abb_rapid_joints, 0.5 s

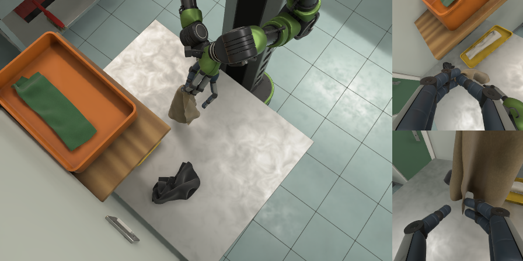R joints -49 -16 95 49 -26 59, 388 120 981, 73 34 -59, 42 -91 0, 24, tips 0 -21 145, 12 20 146, -12 20 146. L joints -5 -12 141 36 -112 53, 439 122 1203, 67 -13 -73, -59 -70 -41, 0, tips 0 6 145, 12 -3 147, -12 -4 148. Torso joints 842. Base. Camera 729 413 2141, -21 -19 -96, -66 75 0
T_ROB_R: MoveAbsJ [-49.3,-15.6,94.9,48.6,-26.1,59.0], vmax, fine, tool0;
T_ROB_R: g_MoveTo 24.0;
T_ROB_R: Set_thumb [0.0,-21.1,145.5];
T_ROB_R: Set_index [11.5,19.9,146.4];
T_ROB_R: Set_middle [-11.5,20.1,146.4];
T_ROB_L: MoveAbsJ [-4.6,-11.8,140.7,35.6,-112.1,53.3], vmax, fine, tool0;
T_ROB_L: g_MoveTo 0.0;
T_ROB_L: Set_thumb [0.0,5.5,144.8];
T_ROB_L: Set_index [11.5,-3.1,147.2];
T_ROB_L: Set_middle [-11.5,-4.4,147.5];
Set_torso [842.3];
Set_base [0.0,0.0,0.0];

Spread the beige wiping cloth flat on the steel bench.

T_ROB_R: MoveAbsJ [-48.0,-14.8,93.8,50.3,-26.9,56.9], vmax, fine, tool0;
T_ROB_R: g_MoveTo 24.1;
T_ROB_R: Set_thumb [0.0,-21.2,145.8];
T_ROB_R: Set_index [11.5,19.9,146.7];
T_ROB_R: Set_middle [-11.5,20.1,146.7];
T_ROB_L: Set_thumb [0.0,-19.0,129.8];
T_ROB_L: Set_index [11.5,17.4,135.6];
T_ROB_L: Set_middle [-11.5,18.0,135.1];
